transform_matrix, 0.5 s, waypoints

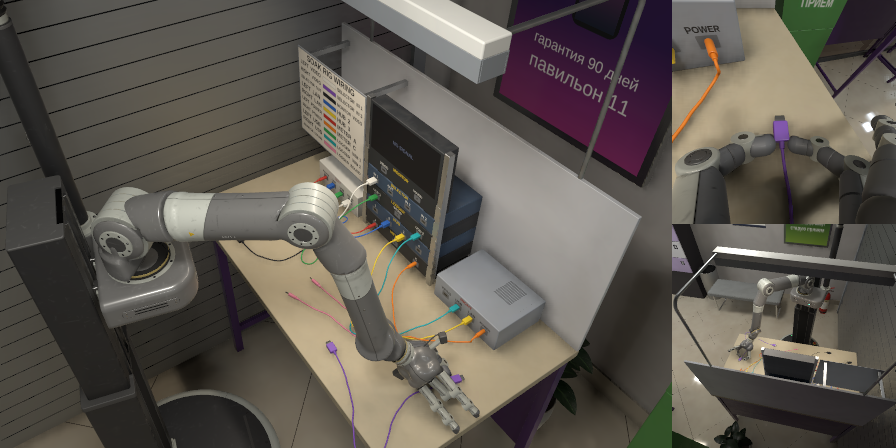R 703 -314 9, 68 -22 -70, -20 -97 12, 14, tips 0 -22 156, 30 115 165, 0 15 159, -30 124 158. Camera 146 -994 1338, 25 68 -69, 94 -35 0
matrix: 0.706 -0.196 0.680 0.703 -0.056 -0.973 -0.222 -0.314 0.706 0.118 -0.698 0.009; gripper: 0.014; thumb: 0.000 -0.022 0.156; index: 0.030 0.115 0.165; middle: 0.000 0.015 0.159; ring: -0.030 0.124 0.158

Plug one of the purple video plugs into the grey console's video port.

matrix: 0.693 -0.197 0.694 0.703 -0.069 -0.976 -0.208 -0.315 0.718 0.096 -0.690 0.015; gripper: 0.000; thumb: 0.000 -0.020 0.156; index: 0.030 0.109 0.168; middle: 0.000 0.010 0.157; ring: -0.030 0.116 0.164
